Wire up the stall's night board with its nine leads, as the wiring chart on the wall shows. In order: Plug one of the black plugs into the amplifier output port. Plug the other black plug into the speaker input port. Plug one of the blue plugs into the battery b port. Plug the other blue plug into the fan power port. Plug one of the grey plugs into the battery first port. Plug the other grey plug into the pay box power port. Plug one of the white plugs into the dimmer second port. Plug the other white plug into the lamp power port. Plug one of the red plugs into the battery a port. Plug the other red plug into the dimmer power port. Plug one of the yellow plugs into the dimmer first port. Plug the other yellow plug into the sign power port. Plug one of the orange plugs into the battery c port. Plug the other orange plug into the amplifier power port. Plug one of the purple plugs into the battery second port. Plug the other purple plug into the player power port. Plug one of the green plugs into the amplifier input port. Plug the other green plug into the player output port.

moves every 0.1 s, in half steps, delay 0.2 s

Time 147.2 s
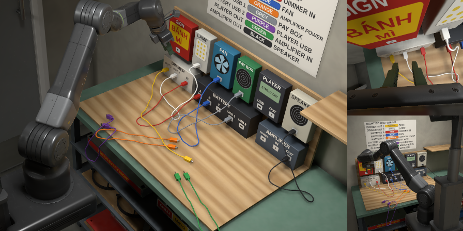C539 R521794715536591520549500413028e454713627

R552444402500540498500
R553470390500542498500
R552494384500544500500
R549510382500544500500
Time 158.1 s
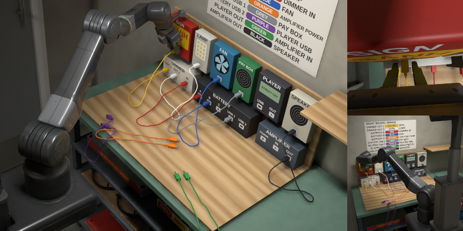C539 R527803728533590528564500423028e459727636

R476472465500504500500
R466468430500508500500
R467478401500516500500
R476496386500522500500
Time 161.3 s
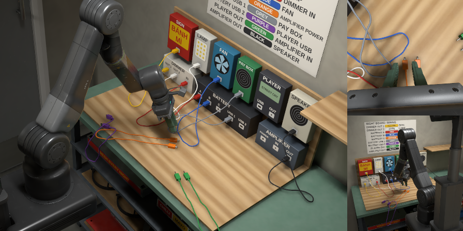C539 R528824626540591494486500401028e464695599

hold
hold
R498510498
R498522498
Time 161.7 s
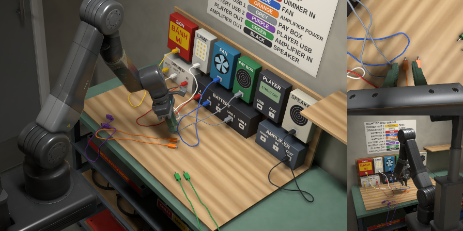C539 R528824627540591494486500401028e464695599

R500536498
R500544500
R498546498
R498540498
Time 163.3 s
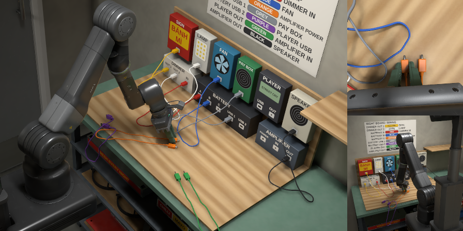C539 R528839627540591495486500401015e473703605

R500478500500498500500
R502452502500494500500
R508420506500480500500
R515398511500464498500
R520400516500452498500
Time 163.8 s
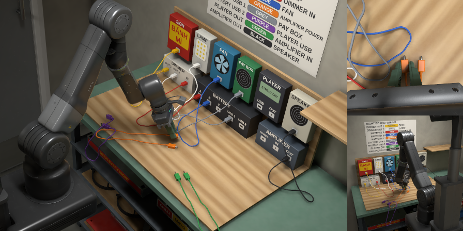C539 R528832627540591496490500400015e470700603

R525414519498446500500
R532424523498442500500
R540430532500442500500
R546436539500442500500
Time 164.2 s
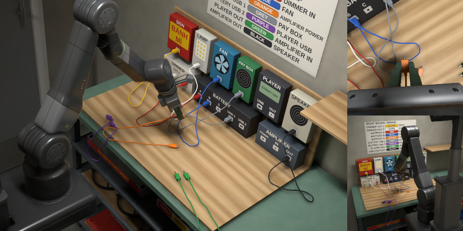C539 R533811631539591511527500404015e461690591

R563450551500454500500
R581470566500470500500
R588502572500484500500
R585534569
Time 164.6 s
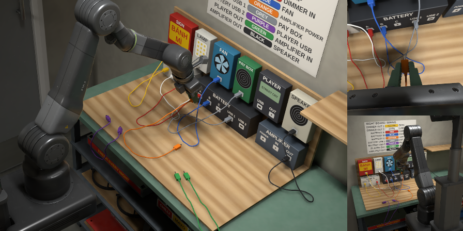C539 R546799641532591525560501420015e462689587

R563570553
R537598535
R513604522
R502594516
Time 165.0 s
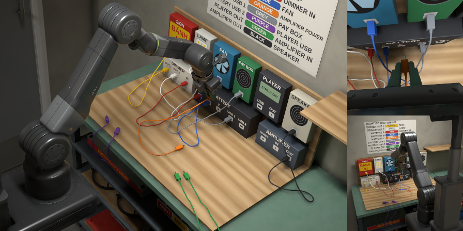C539 R562809655530592526564501423015e477702599

R497570513500500498500
R496546509
R495524505
hold
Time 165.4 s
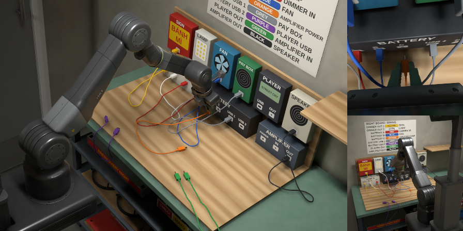C539 R564828659531591526564500423015e484713607

hold
hold
hold
hold
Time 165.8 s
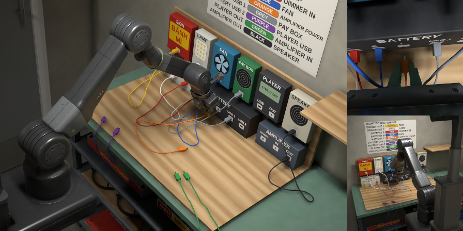C539 R563830660531591526564500423015e485715609

hold
hold
hold
hold
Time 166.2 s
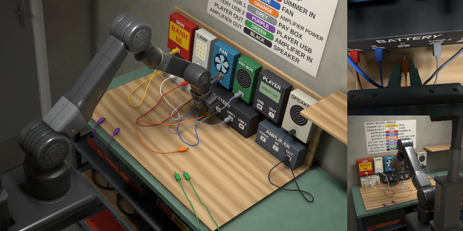C539 R563830660531591526564500423015e485715609

R508498506
R515498513
R517500513
R512500509
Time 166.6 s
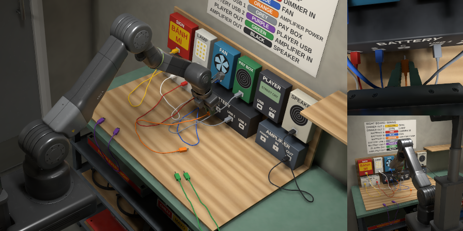C539 R564830661531591526564500423015e485716609

R515498511
R518498514
R518500516
R518500516
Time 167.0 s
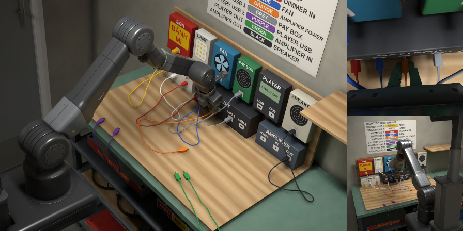C539 R568830663531592526564500423015e487718611

R515500513
hold
R505500505
R500500500
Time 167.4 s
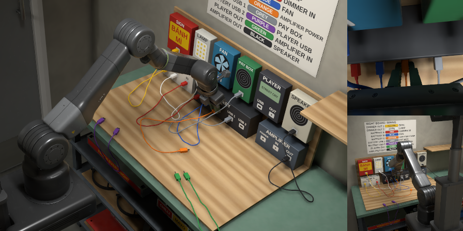C539 R569830664530592525564500423015e488721612

hold
hold
hold
hold
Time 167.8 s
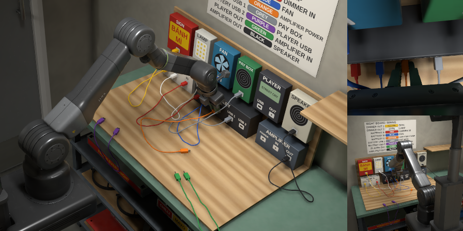C539 R569830664531591526564500423015e488720611

hold
hold
hold
hold
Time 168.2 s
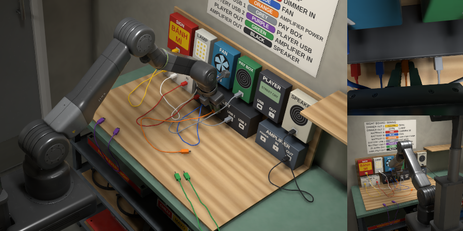C539 R569830664531591526564500423015e488720611

hold
hold
hold
hold
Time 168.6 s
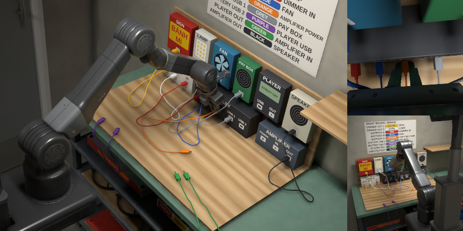C539 R569830664531591526564500423015e488720611

hold
R500498498
hold
hold
hold
R498498498500500500513
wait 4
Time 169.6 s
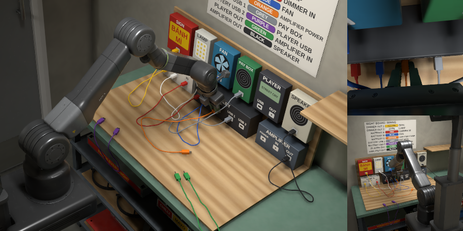C539 R569830664531591526564500423015e488720611

hold
R497494497
R488480491
R477458481
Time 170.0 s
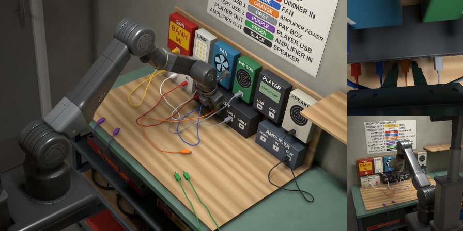C539 R569830664531591526564500423028e487720611

R467430473
R463410465500502500500
R462406459500506500500
R461428445500514500500
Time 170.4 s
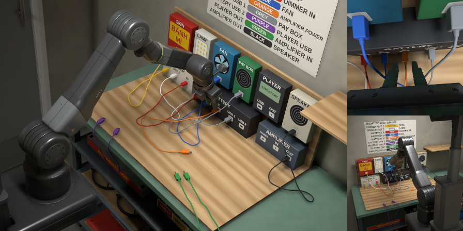C539 R564818660531591526564500423028e483711607

R456472422500528500500
R452510404500538500500
R449530401500540500500
R451540402500540500500
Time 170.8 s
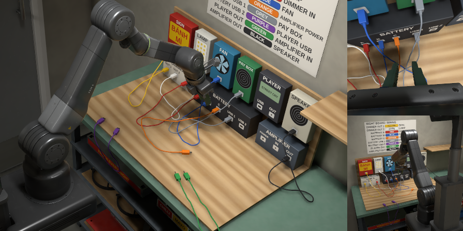C539 R554807645535591521551500414028e472698596

R453546402498540500500
R454546408498540500500
R459542421500534500500
R467534438502528500500
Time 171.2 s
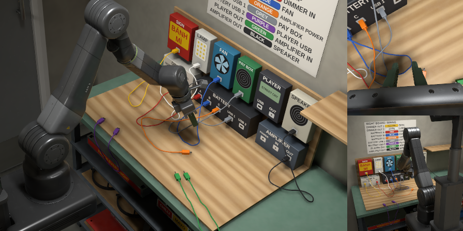C539 R544816624540591509523500403028e468693591

R478524456500520500500
R486514473500510500500
R493506487500504500500
hold
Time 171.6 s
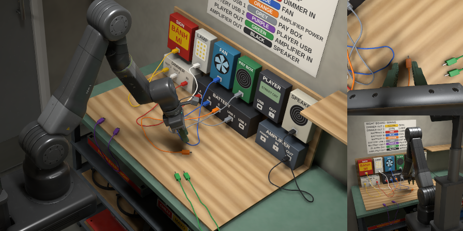C539 R538823612541591502505500400028e470693588

hold
R502508500
R506522499
R507536496
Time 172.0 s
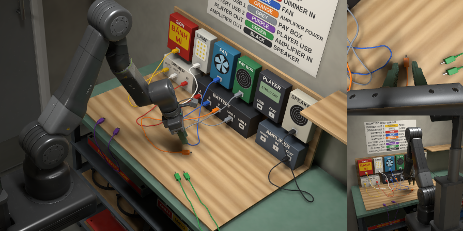C539 R537824611541591502504500400028e471693588

R505544497
R503544497
R500540498
R498530498
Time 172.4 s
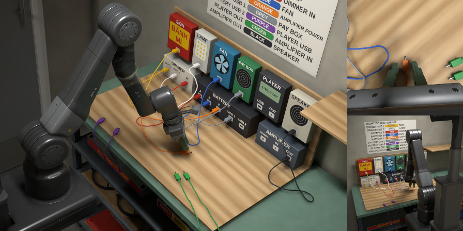C539 R539833611541591501504500400028e478698590

R498518498
R498508498
hold
hold
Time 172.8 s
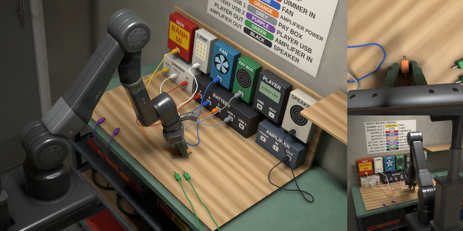C539 R539839610541591501503500400028e484702590

R500498500500500500472
hold
hold
hold
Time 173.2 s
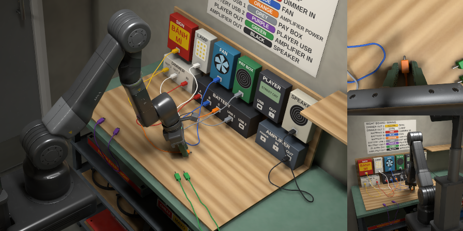C539 R539839610541591501504500400028e485702590

hold
hold
R500496498
R502478500
R508458500500498500500
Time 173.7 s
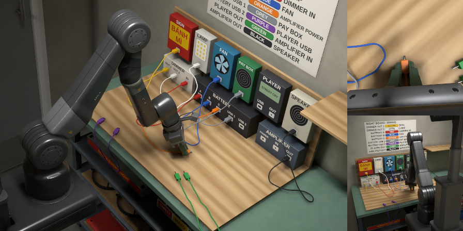C539 R539839611541591501503500400015e484702590

R522446497500492500500
R536440498500488500500
R543438498500484500500
R557440499498480498500
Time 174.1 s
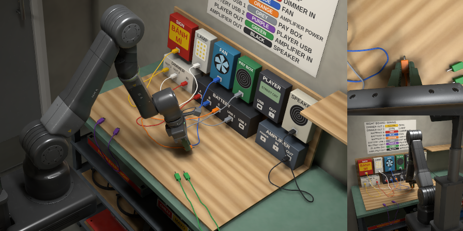C539 R542831610541591503506501400015e479698589

R572440500498476498500
R584444499500470500500
R596446499500464500500
R604452499498462500500
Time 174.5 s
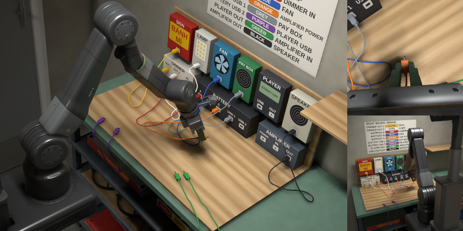C539 R555818610540591509521500402015e475694585

R607458500498462500500
R607476502500464500500
R606498505502464498500
R586538509502474498500
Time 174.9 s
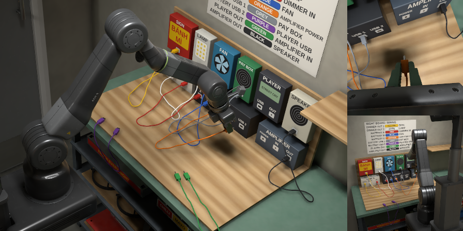C539 R578808610535592519547500412015e485699581

R555576516500486498500
R536590523
R529580526
R523556521
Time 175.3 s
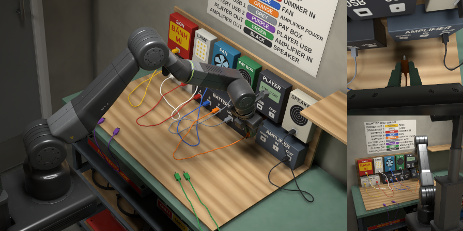C539 R597816613531592526564500423015e500713582

R516532517
R509514510
hold
hold
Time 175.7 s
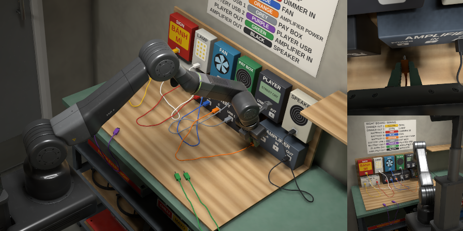C539 R603829617531591526564500423015e508724587

hold
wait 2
R498496500
hold
hold
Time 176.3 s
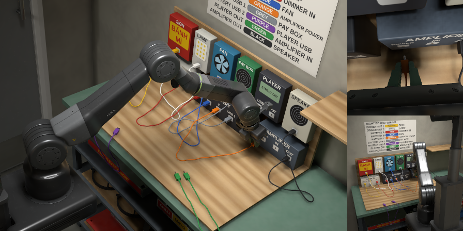C539 R603830618531591526564500423015e508725587

R506498507500500502500
R514498515
R514500515
R511498512
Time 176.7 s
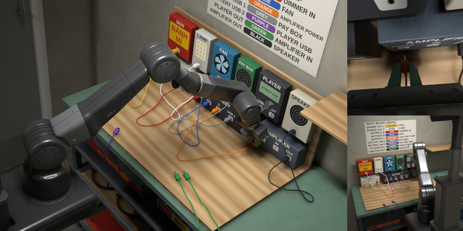C539 R604830619531592526564501423015e508726587

R513496513
R516498515
R516498517
R516498517
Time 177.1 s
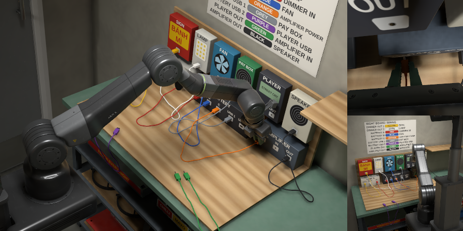C539 R608830622530592525564501423015e510730589

R516498515
R509498510
R503498505
R498498502
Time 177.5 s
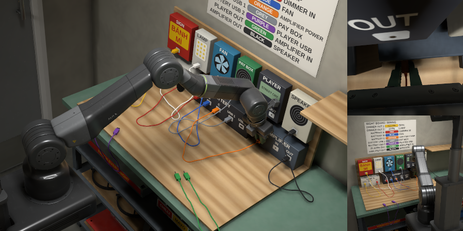C539 R609830623529592525564501423015e511733590

R498498500
hold
hold
R498496500
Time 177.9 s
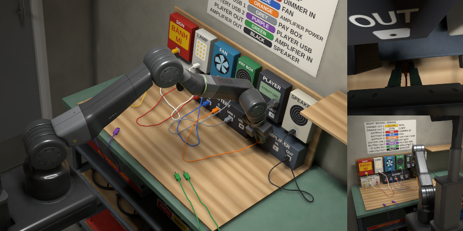C539 R609830623530592526564500423015e511732590

hold
hold
hold
R498496500500500500513
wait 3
R496498499
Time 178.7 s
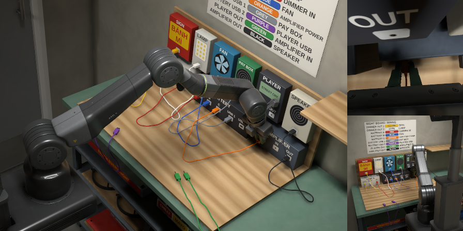C539 R609830623530592526564501423015e511732589

hold
R493492497
R485478489
R475454481
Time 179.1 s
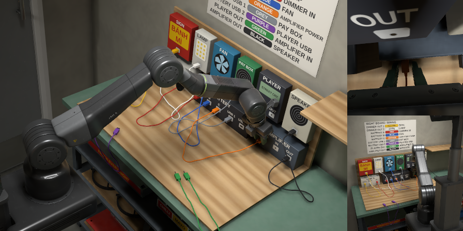C539 R609830623530592526564501423028e511731589

R465422473
R458398470500498500500
R455386475
R444400486500494500500
